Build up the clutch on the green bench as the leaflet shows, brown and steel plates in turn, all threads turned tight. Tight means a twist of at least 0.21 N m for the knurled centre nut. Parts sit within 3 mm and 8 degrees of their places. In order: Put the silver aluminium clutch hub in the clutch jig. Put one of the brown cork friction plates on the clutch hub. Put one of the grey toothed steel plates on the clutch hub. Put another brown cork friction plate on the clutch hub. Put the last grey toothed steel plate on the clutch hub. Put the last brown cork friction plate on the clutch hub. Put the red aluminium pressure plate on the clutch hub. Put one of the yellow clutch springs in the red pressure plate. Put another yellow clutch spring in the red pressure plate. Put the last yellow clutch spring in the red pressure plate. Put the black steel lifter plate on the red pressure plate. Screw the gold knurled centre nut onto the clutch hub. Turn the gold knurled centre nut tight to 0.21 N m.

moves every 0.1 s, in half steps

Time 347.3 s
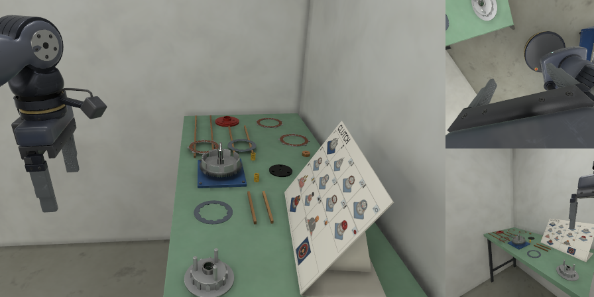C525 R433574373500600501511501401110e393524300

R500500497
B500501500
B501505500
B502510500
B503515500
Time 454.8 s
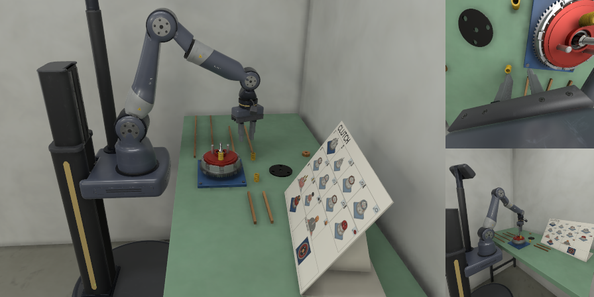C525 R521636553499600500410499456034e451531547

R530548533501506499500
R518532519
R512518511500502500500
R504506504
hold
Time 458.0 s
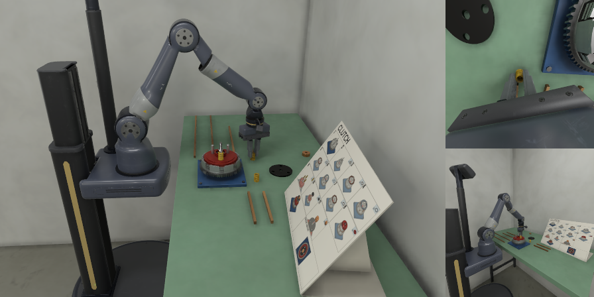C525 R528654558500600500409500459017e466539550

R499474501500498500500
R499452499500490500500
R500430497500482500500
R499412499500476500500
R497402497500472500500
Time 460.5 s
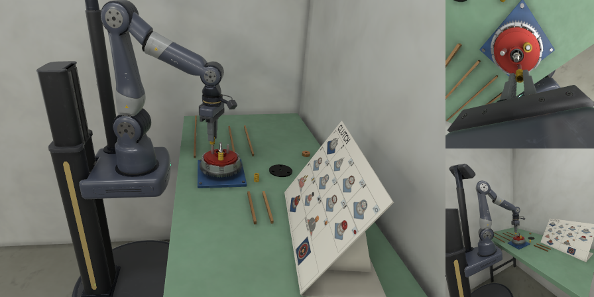C525 R489625534500600500464500407017e417524544

hold
hold
hold
hold
hold
hold
R501500499
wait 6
R500502500
R497506500
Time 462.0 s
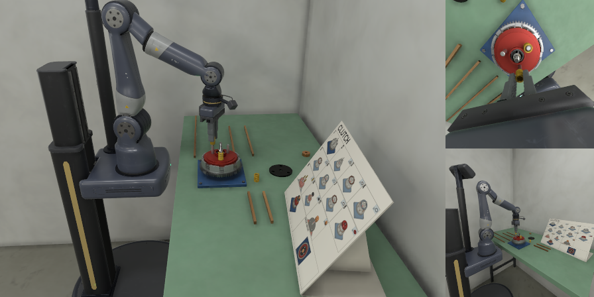C525 R489626534500600500464500407017e418524544

R497508500
R500508500
R500510500
R500510500
R499510499
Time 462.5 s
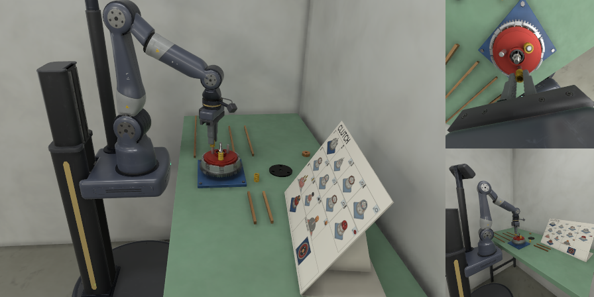C525 R489629534500600500464500407017e419524543

R499510499
R500510500
R500510500
R500510500
R499510499
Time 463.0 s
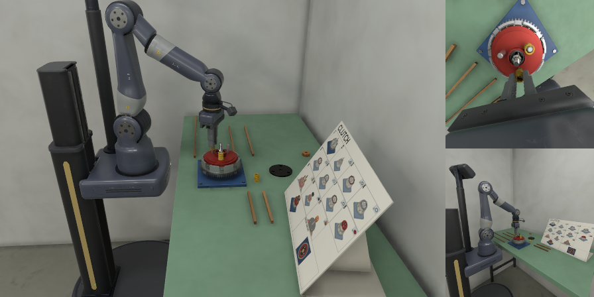C525 R489631534500600500464500407017e421524543

R499510499
R501510499
R501510499
R500510500
R499508499
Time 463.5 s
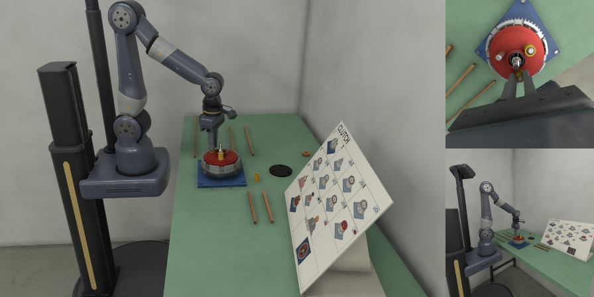C525 R489634534500600500464500407017e423525543

R499508499
R500506500
hold
R499500499500498500510
R499500499500500500509
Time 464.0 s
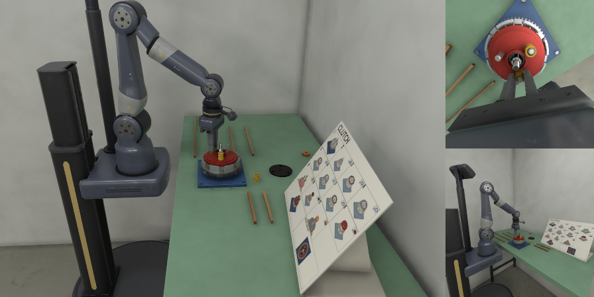C525 R489635534500600500465500406025e424525543

R500500500500500500500
R500500500
hold
hold
R499488499
R500474500
